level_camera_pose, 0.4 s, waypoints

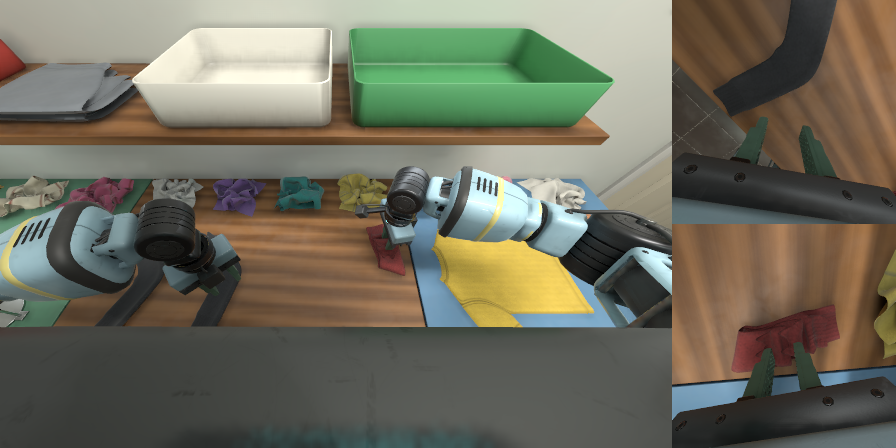R 142 524 320, 1 100 6, -17 -6 98, 26. L -247 481 185, 0 100 0, 76 0 65, 41. Base. Head 0 54. Camera 1362, 0 81 58, 100 0 0
R536631330501600506483494598026 L438620296500600500576500565041 B500500500 E500500

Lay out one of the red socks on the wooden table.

R533634343501600508481492598029
